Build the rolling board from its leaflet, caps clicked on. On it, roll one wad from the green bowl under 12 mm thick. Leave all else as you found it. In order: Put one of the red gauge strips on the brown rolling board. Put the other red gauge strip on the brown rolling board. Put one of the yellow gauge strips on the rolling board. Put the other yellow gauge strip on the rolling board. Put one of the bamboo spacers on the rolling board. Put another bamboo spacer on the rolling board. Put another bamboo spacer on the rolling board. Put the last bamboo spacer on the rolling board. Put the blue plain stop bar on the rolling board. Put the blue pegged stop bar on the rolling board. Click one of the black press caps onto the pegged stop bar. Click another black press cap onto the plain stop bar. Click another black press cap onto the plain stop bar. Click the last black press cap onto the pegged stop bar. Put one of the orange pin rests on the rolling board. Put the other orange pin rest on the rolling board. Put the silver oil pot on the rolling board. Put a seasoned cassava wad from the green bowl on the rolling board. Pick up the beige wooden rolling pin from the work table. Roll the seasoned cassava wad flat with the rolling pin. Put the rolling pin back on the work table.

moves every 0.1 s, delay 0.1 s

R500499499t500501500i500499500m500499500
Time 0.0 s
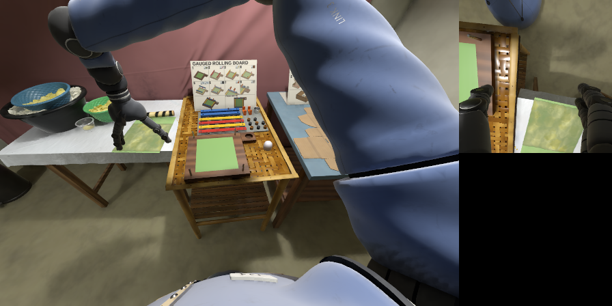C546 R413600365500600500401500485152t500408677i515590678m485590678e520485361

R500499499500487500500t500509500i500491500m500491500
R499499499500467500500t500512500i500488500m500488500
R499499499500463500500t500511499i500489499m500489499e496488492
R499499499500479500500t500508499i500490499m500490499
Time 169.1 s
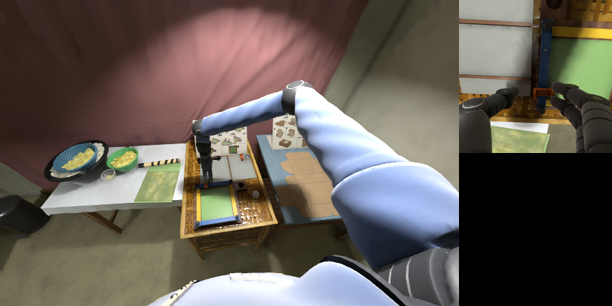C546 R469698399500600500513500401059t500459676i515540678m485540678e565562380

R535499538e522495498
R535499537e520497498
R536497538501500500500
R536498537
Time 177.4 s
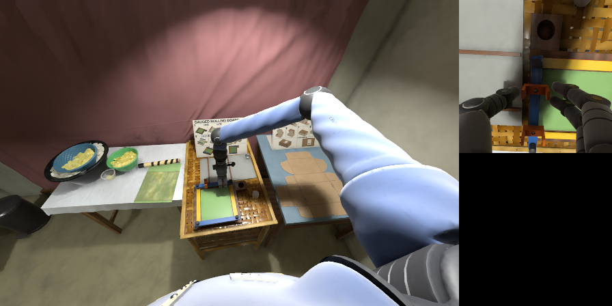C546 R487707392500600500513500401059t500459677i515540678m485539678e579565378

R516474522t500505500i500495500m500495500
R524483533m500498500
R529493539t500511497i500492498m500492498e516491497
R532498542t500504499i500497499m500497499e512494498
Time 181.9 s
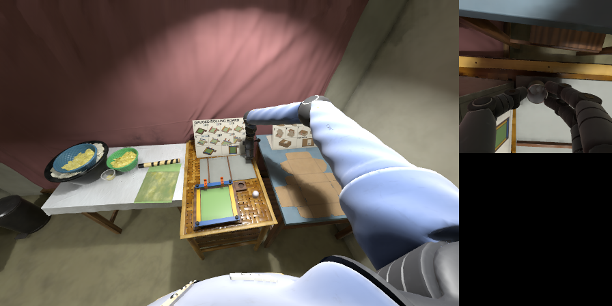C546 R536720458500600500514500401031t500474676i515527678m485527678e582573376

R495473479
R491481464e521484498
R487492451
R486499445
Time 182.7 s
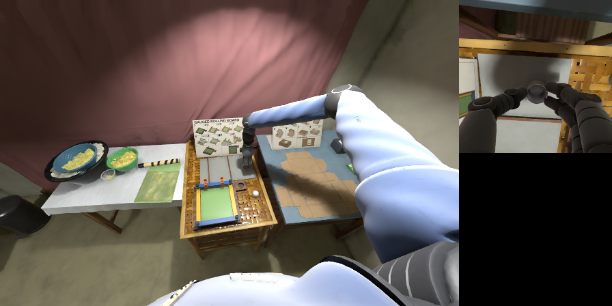C546 R528711427500600501514501401031t500474676i515527678m485527678e601564372

R485498445
R486499445
R487501448e504505498
R491507463
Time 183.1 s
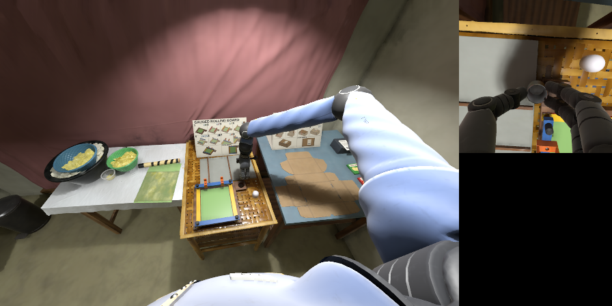C546 R521711401500600501514501401031t500474676i515527678m485527678e606564370

R493512479
R497510490
R499503497
hold
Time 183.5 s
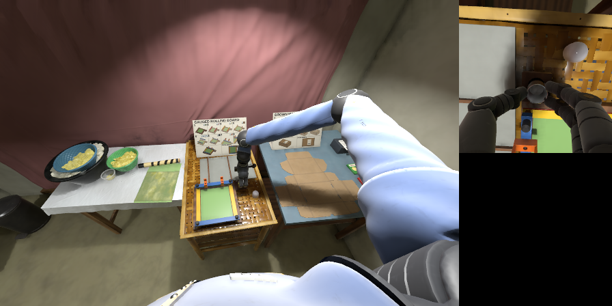C546 R519715393500600500514500401031t500474676i515527678m485527678e605567370

hold
R499502499
R499505499
R499506499
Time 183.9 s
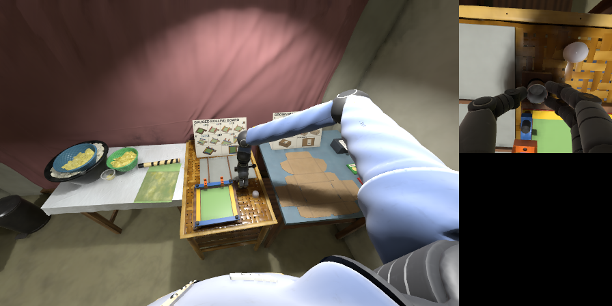C546 R519716393500600500514500401031t500474676i515527678m485527678e605568371

R499506500
R499507500
R500508499t500508498i500493498m500493499
R500505498t500503499i500497499m500498499
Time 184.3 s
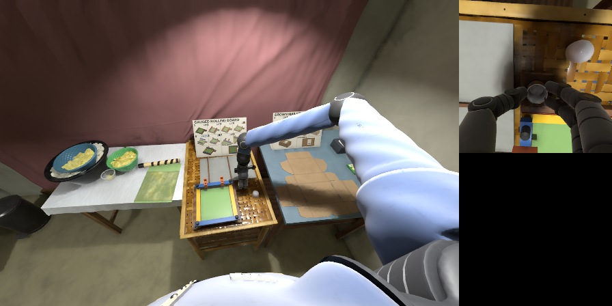C546 R518720393500600500514500401031t500474676i515527678m485527678e604570370

Rt500499500i500501500m500501500
Rt500498500i500502500m500502500
Rt500497500i500503500m500503500
R499498499500500499500t500496500i500504500m500504500
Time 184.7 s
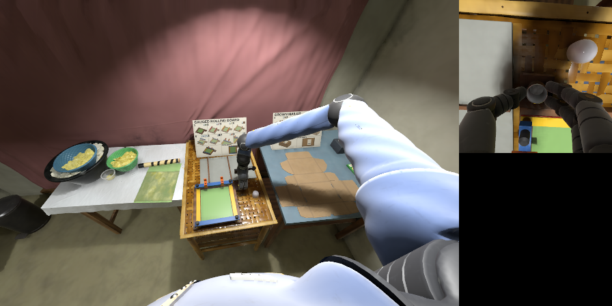C546 R519721393500600500514500401035t500471677i515529678m485529678e604571370

Rt500494500i500505500m500505500
R499499499m500503500
Ri500502500
hold
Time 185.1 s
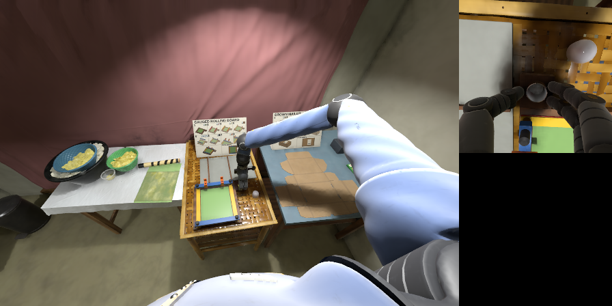C546 R519721393501600500514500401046t500465677i515533678m485533678e603571371

hold
hold
R498487499
R496474501t500496500i500504500m500504500
R488463505t500491500i500509500m500509500e496479504
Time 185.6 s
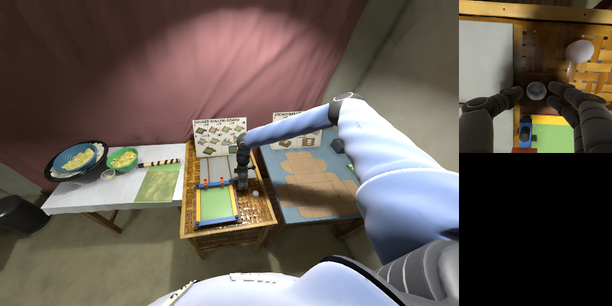C546 R518716393500600500514500401048t500464677i515534678m485534678e604568370

R479457509e488475507
R471455512e483477508
R468458513e480479508
R473466511e480484507
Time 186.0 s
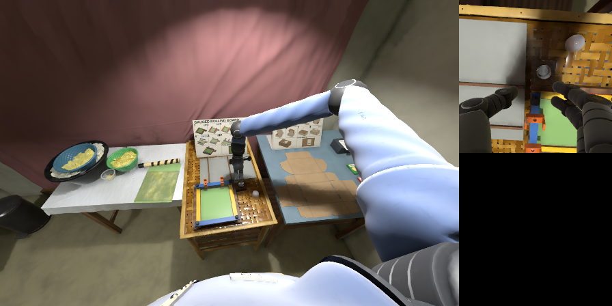C546 R507698398500600500514500401063t500456677i515542678m485542678e598557374

R481476508e485489505
R490486504500500500500e491493503
Re497499501
hold
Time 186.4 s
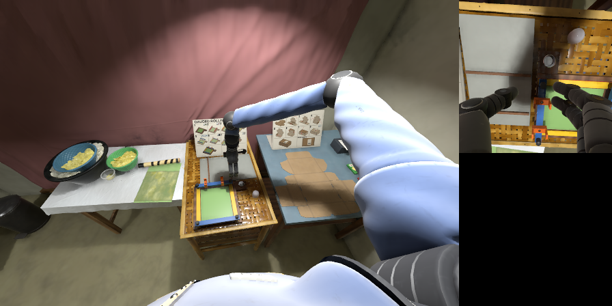C546 R503692401500600500514500401064t500456677i515542678m485542678e594554375

hold
hold
B501503500
B502509500
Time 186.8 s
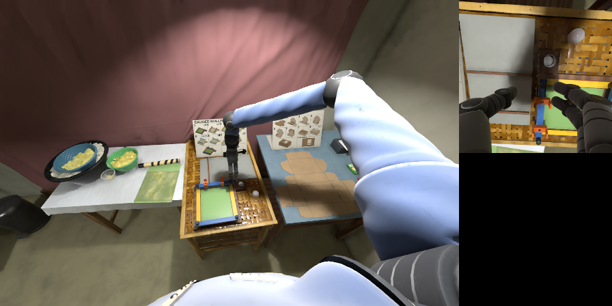C546 R502692401500600500514500401064t500456677i515542678m485542678e593554375

B503517500
B504524500
B506530500
B507535500
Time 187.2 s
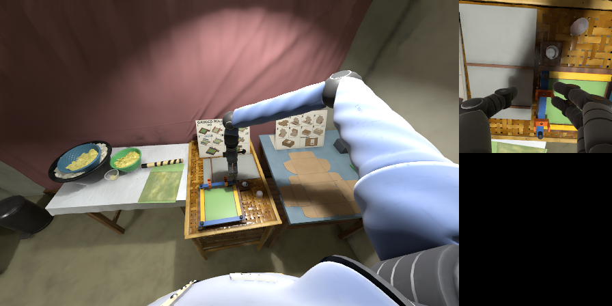C546 R502692401500600500514500401064t500456677i515542678m485542678e593554376

B508542499
R500499499 B509548499
B510553500
B511556501
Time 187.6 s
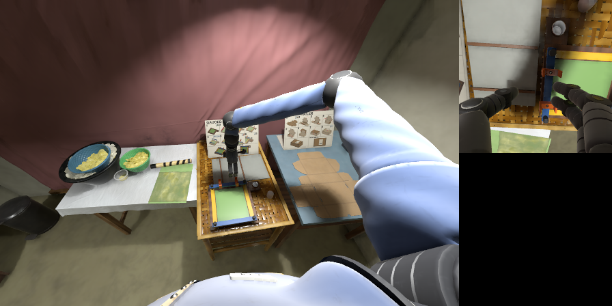C546 R502692401500600500514500401064t500456677i515542678m485542678e593554375

B511561500
B512565500
B513568500
B513570500
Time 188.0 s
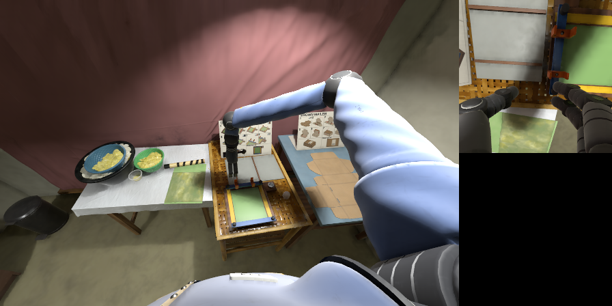C546 R502692401500600500514500401064t500456677i515542678m485542678e593554375

B513571500
B513572500
B514572500
B514571500
